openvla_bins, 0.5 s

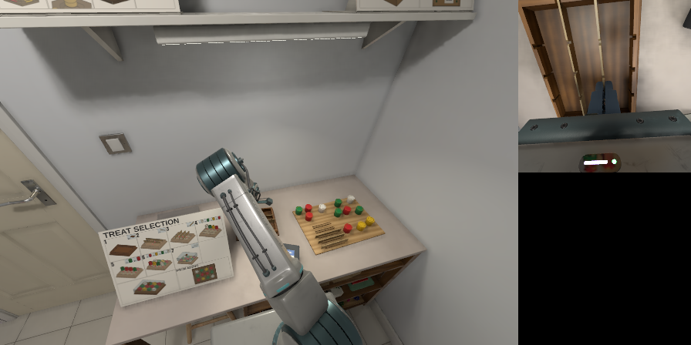R -36 242 961, 3 76 65, 14 64 -76, 1. Base. Head -14 40. Camera 856, 0 -77 -64

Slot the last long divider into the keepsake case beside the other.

129 137 136 126 125 132 1 128 128 128 128 128
